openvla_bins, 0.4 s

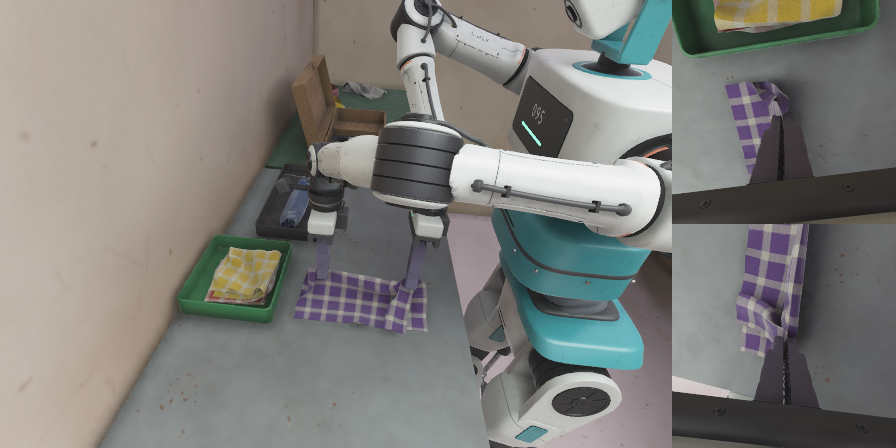R 159 123 803, -11 90 42, 9 -41 91, 3. L -28 102 814, -5 84 54, 11 -53 84, 3. Base. Camera 624, 4 -81 -58

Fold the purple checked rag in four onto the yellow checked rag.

130 131 166 112 130 123 12 130 132 166 122 127 128 9 128 128 128
